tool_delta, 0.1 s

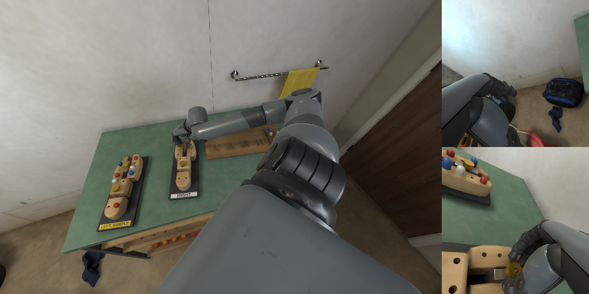R -185 553 478, 1 100 0, -89 1 46, 27, tips 16 25 123, 26 69 124, 6 68 124, -13 41 61. L -560 272 -204, 0 100 0, 79 0 -61, 96, tips 17 13 122, 29 -106 123, 6 -107 125, -18 -107 121. Base. Head -52 50. Camera 628, 0 77 64, 100 0 0

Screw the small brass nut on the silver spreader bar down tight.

R499501499500500466501t500500500i500500500m500501500r500499505 L500500500 B500500500
